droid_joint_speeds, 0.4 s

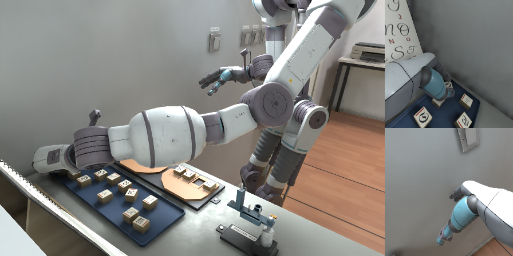R joints -9 12 -54 137 -75 -107 133, 335 -85 145, 82 -3 -58, -4 -100 0, 119, tips 21 -14 152, 30 130 154, 6 130 155. L joints 48 24 -17 47 78 -55 -8, 869 273 25, -1 -71 -71, -100 1 1, 10, tips 22 -37 154, 24 -79 155, 9 -55 93. Torso joints 568. Base. Camera 684 1030 474, -23 -88 -41, -97 23 4

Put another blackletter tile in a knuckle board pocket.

[0.00, 0.00, 0.00, 0.00, 0.00, 0.00, 0.00, 0.00, 0.000, 0.000, 0.000, 0.000, 0.000, 0.000, 0.000, 0.000, 0.000, -0.01, 0.02, 0.00, 0.05, -0.01, -0.01, 0.05, 1.00, 0.003, -0.019, -0.007, 0.004, 0.017, -0.005, 0.000, 0.001, -0.014, 0.000, 0.000, 0.000, 0.000]
